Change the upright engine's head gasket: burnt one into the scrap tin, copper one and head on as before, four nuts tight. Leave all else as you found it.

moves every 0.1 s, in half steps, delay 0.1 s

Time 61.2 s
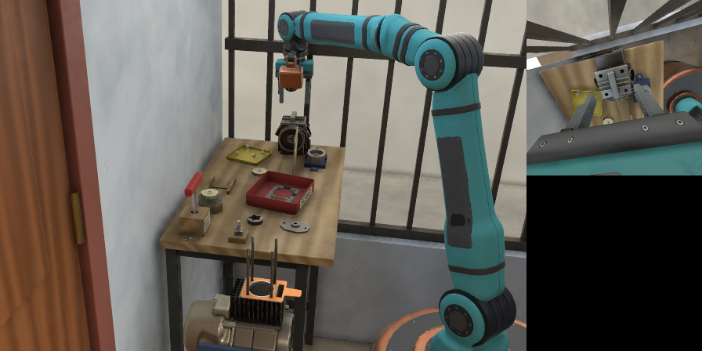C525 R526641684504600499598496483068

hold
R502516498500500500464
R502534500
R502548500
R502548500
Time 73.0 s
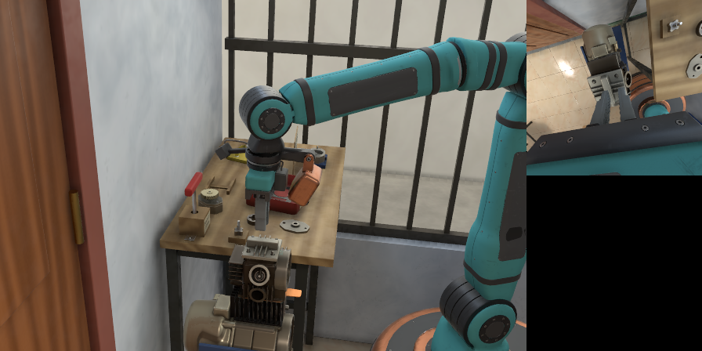C525 R501644502500600500522500598016

R496478660500540500500
R496492666500542500500
R497498667500542500500
R497500667502542499500
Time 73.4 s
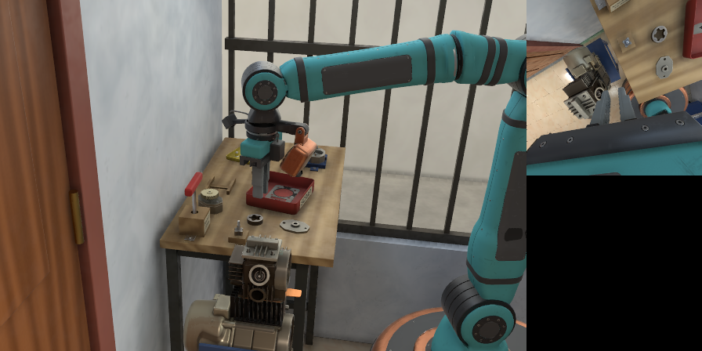C525 R500640532500600499546501589016

R498500667502542499500
R496500667503542501500
R496500666503542501500
R497500666503542500500
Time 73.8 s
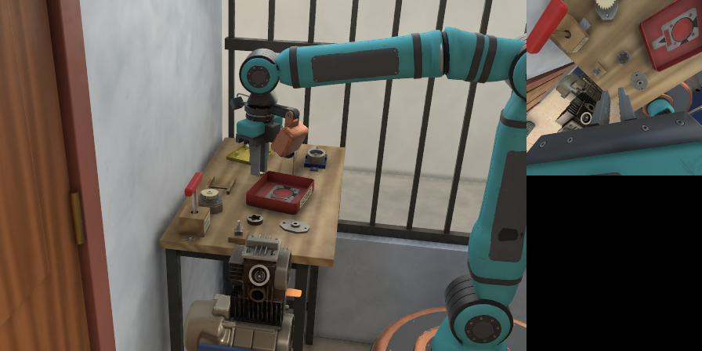C525 R499640559500600499565501576016

R498500666503542500500
R498500667503542500500
R497500667503542500500
R497500667501542498500
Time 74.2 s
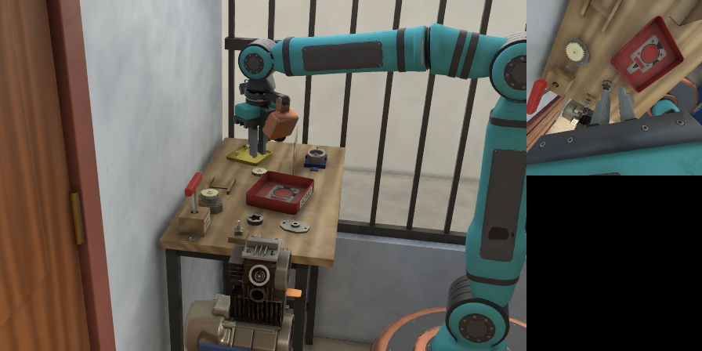C525 R498640586500600499582501558016

R497502667501542498500
R498502666503542499500
R498500667502542501500
R497500666502542501500
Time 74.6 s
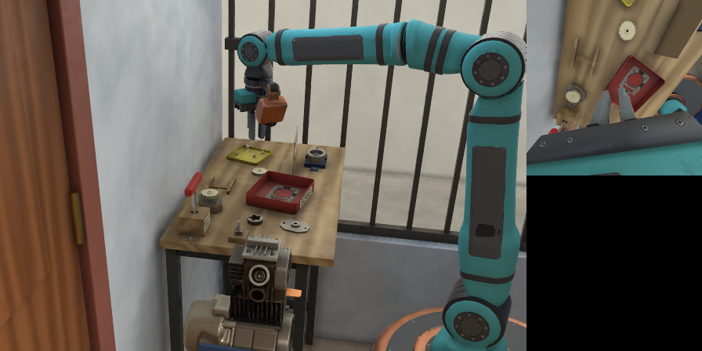C525 R497641610500600499592500540016

R496500666502542501500
R496502665503542499500
R497506662502542499500
R496530654502540500500
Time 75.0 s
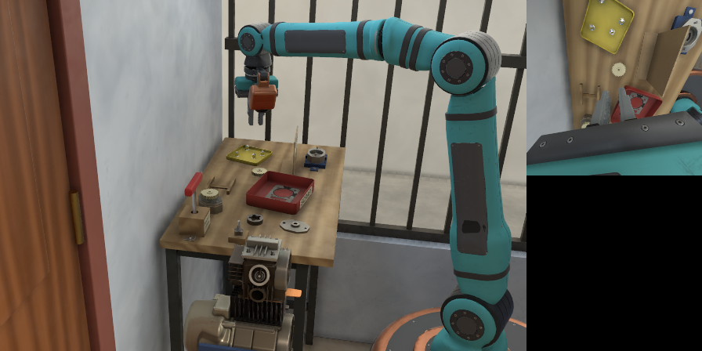C525 R496641638500600499599500517016

R497560639502536500500
R498600602502526500500
R500626564502516500500
R500630526
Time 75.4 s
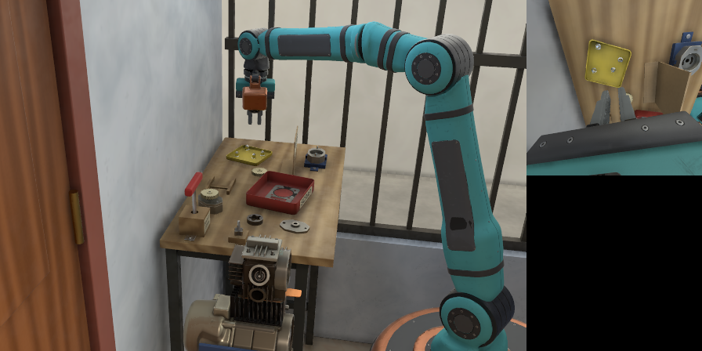C525 R496652660500600499600500497016

R502612508
R502572500
hold
hold
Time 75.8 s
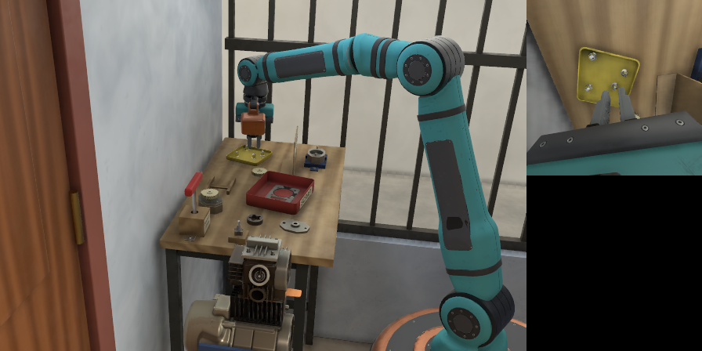C525 R496670662500600500600500495016

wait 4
R502496496
hold
hold
hold
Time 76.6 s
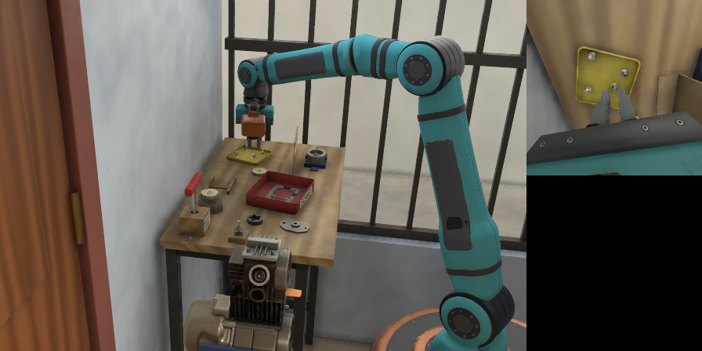C525 R496670662500600500600500496016

hold
R502512498
R502526500
R502536500
R502534500
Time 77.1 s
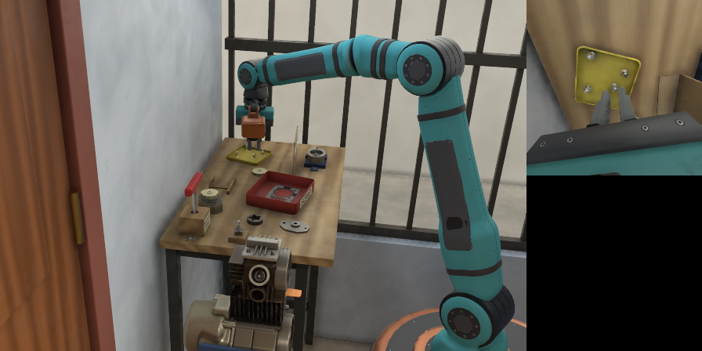C525 R496673662500600500600500496016

R502522498
hold
hold
hold
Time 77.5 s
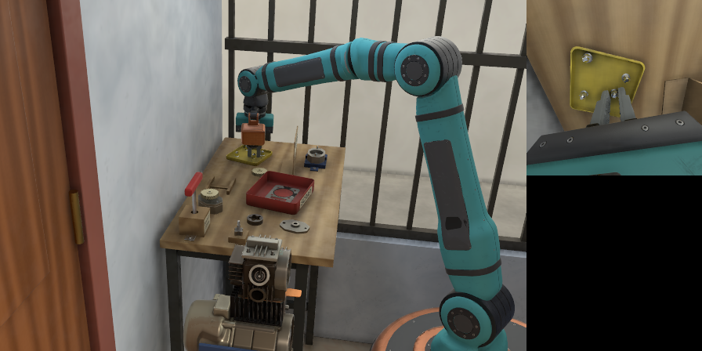C525 R496677662500600500600500496016

R502498498500500500484
hold
hold
hold
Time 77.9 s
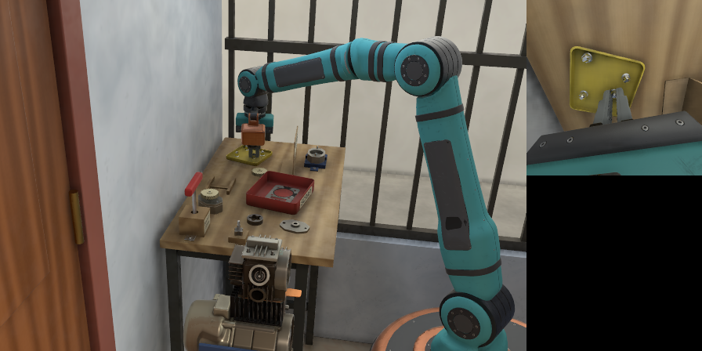C525 R496677662500600500600500496009

R502490500
R502478500
R502466498
R502458498
R500464498
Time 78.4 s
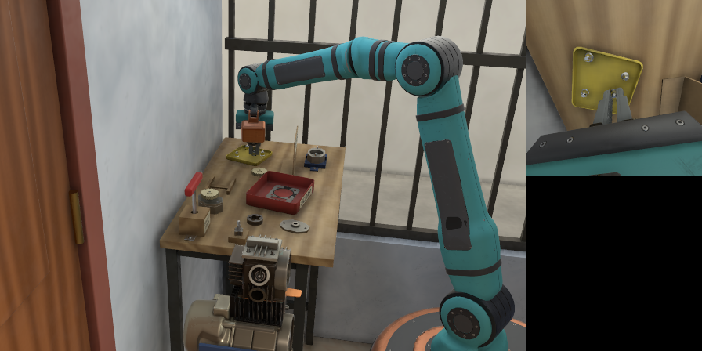C525 R496674662500600500600500496009

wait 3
R502496498
hold
R502490498
R502460498
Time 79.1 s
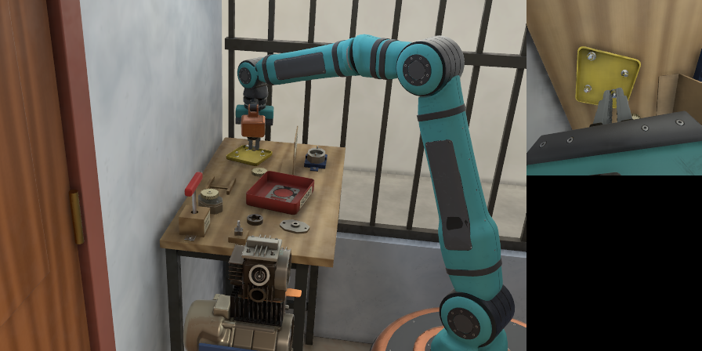C525 R496671662500600500600500496009

R502424492500498500500
R504400462500488500500
R509398422500476500500
R513422380502464500500
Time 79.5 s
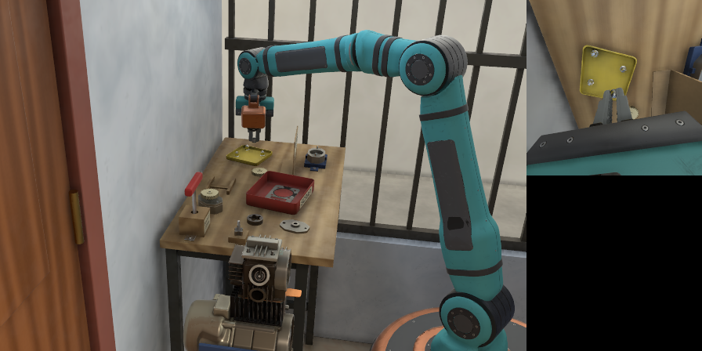C525 R496662661500600500600500497009

R514448350500456500500
R515468337500452500500
R514476332498450500500
R514476329498450500500
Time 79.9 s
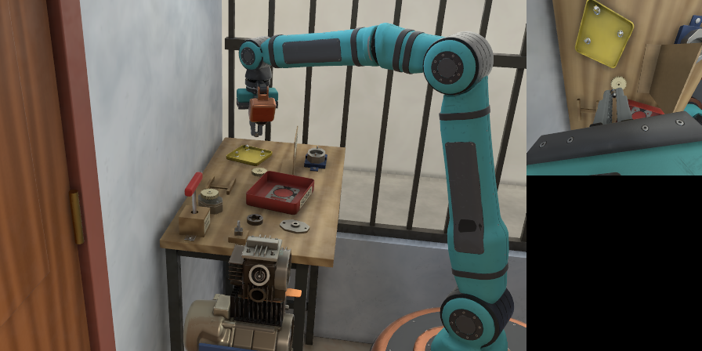C525 R498651635500600501597500523009

R514476330498450499500
R515476329500448500500
R515478329499448502500
R515478329497448501500
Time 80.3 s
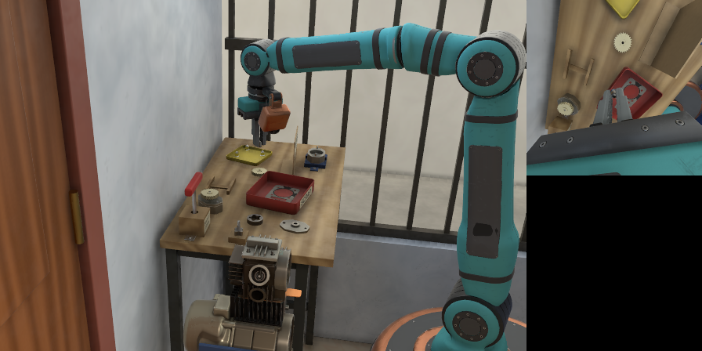C525 R500647611500600501588499547009

R514478329497450501500
R514478328498450499500
R515478327498450499500
R516478329499448499500
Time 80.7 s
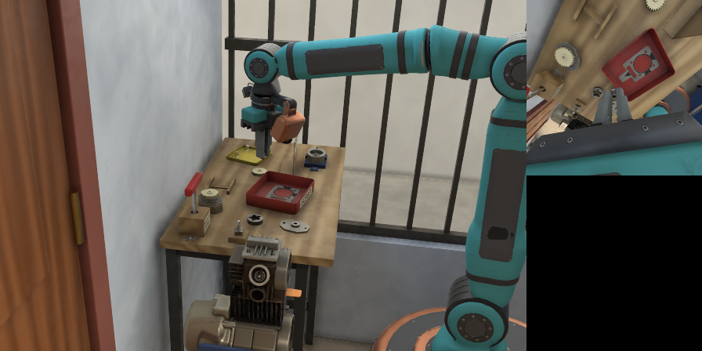C525 R502644583500600501571500571009

R514478329497448500500
R514476330498448501500
R515476328498448501500
R516476329498448501500
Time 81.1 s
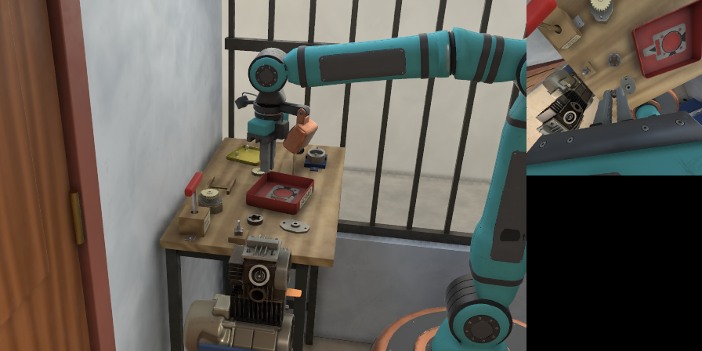C525 R504640551500600501544499590009

R515478330497450499500
R514478330497450499500
R512482331498450499500
R514506342498452500500
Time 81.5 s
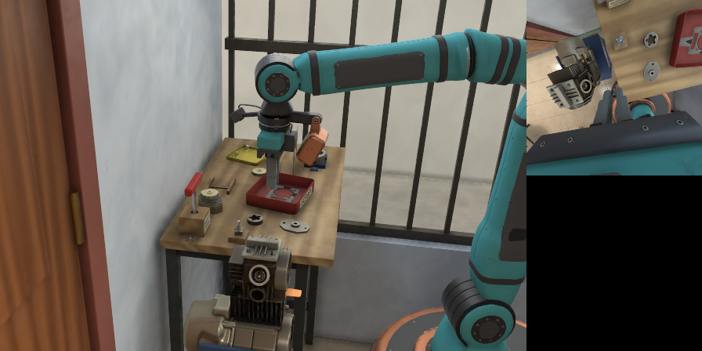C525 R506637523500600501516499599009

R512538364498458500500
R507570410498472500500
R504584454
R501566486
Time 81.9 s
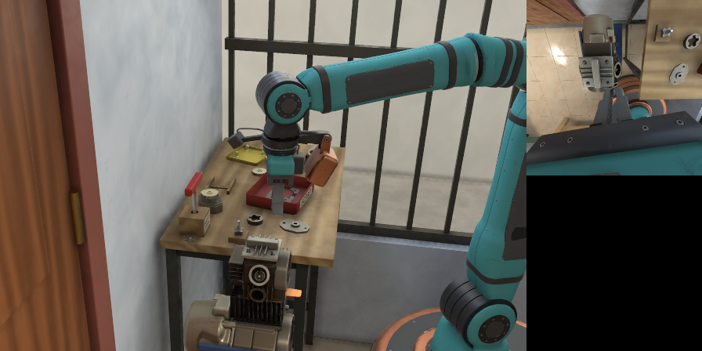C525 R508641503500600501495499600009

R502536498
hold
hold
hold
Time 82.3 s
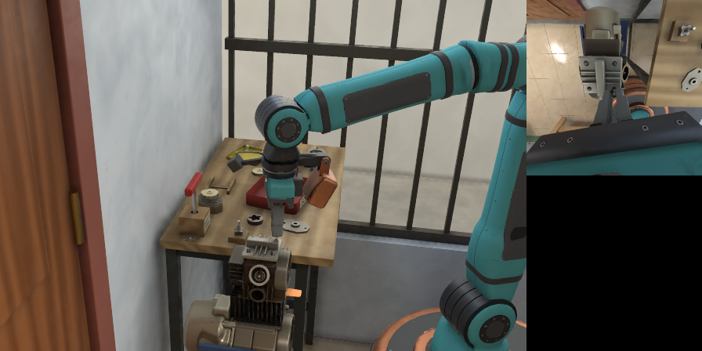C525 R508650501500600500493500600009

hold
hold
R502498502
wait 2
R502504502
R502510502
R502516502
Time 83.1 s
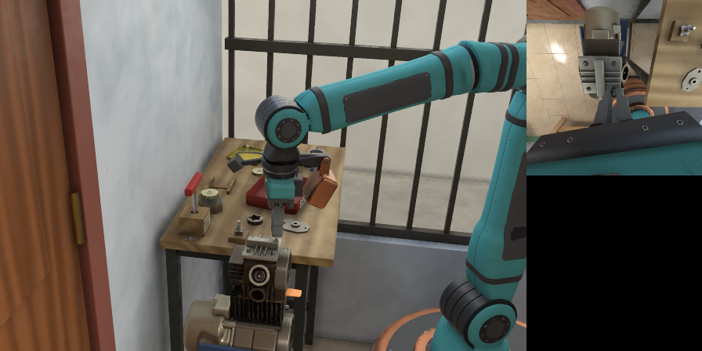C525 R508650502500600500493500600009

R502514500
R502510500
R502504500500504500500
R502502502500530500500
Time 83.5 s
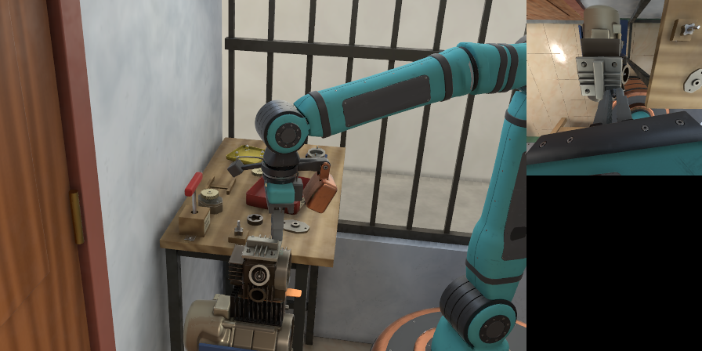C525 R508652502500600500493500600009

R502502502500560500500
R502502502500596500500
R500502502500622500500
R500502502500638500500
